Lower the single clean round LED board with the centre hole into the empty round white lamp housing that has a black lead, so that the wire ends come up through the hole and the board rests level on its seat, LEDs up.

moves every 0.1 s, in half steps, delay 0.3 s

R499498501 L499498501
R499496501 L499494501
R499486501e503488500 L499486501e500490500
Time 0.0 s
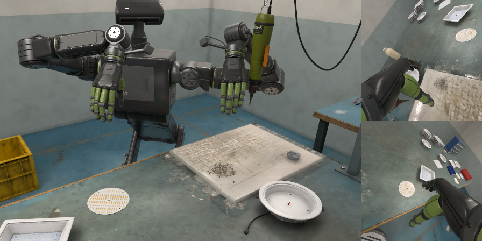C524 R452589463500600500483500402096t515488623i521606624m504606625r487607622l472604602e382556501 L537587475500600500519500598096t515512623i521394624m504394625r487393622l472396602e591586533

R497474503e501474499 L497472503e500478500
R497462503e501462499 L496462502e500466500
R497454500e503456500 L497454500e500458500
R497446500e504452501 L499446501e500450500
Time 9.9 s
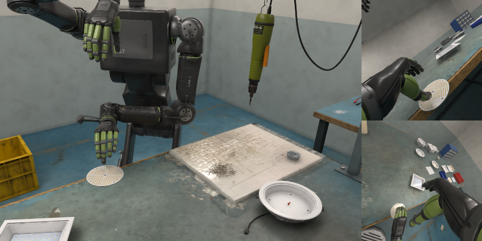C524 R452546464500600500483500402096t515488623i521606624m504606625r487607622l472604602e383513501 L439633467511571430490571570060t515493625i521418626m504418625r488418622l473415609e506621538

L496526523481496497500t500490498i500505499m500503499e481494483
L497526516484496497500t500499500i500500499m500499500e478496491
L498522511487496496500t500502500i500499500m500499500
L500512508
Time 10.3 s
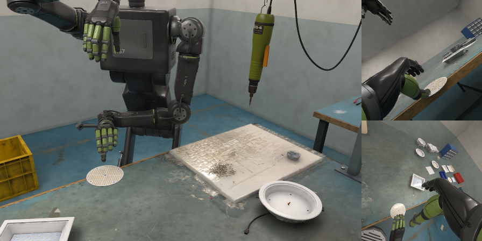C524 R452546463500600500483500402096t515488623i521606624m504606625r487607622l472604602e383513501 L437637476517555419489583554053t515487625i521420626m504420625r488419622l473417609e502621537

Lt500502500
L501500501500500500500
hold
hold
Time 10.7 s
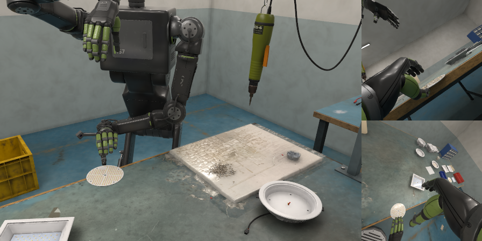C524 R452546463500600500483500402096t515488623i521606624m504606625r487607622l472604602e383513501 L437641479520547414489588546051t515486625i521420625m504420625r488419622l473417609e498620536

L501506499t500495500i500505500m500504500r500505500l500505500
L503514497
L502520494t500495500i500505500m500504500r500505500l500505500
L504522493t500496500i500505500m500504501r500505500l500505500
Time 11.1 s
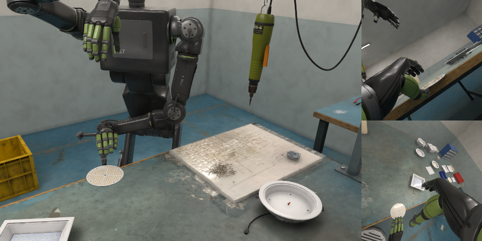C524 R452546463500600500483500402096t515488623i521606624m504606625r487607622l472604602e383513501 L437641479520547414489588546052t515486625i521420625m504420625r488419622l473417609e498620536

L502518491t500496500i500505500m500504501r500505500l500505500
L502512491t500496500i500505500m500505500r500505500l500505500
L504506490t500496500i500505500m500506500r500505500l500505500
L505504488t500495500i500505500m500506500r500505500l500505500e502496483
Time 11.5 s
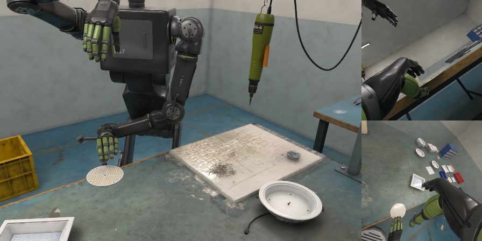C524 R452546463500600500483500402096t515488623i521606624m504606625r487607622l472604602e383513501 L437646477520547414489588546040t515481625i521426625m504425625r488425622l473423609e496620536

L504502487t500495500i500505500m500505500r500505500l500505500e502494477
L504500490t500495500i500505500m500506500r500505500l500505500e502496483
L502500494t500495500i500505500m500506500r500505500l500505500e502498491
Lt500495500i500505500m500506500r500505500l500505500e501498496
